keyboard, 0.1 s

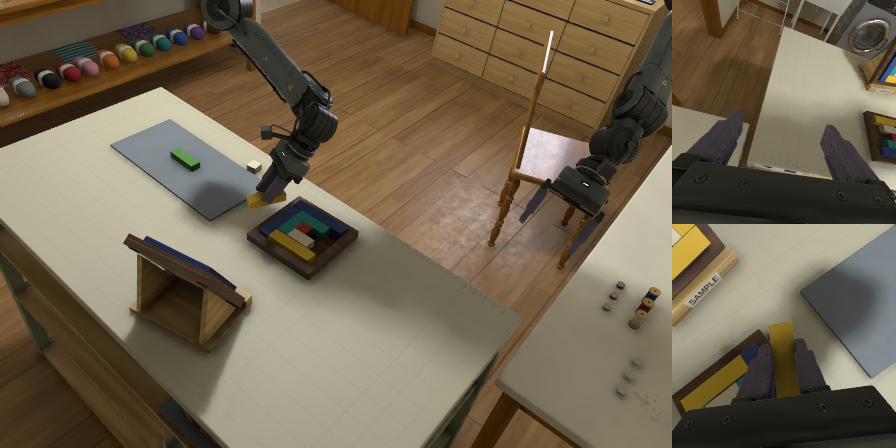R -83 840 997, -53 82 -22, -40 0 92, 28. L 475 687 761, -54 64 -54, -77 -13 62, 94. Base. Camera 939, 7 68 73, 100 -10 0

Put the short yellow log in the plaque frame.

R> d23 s14 q5 x28
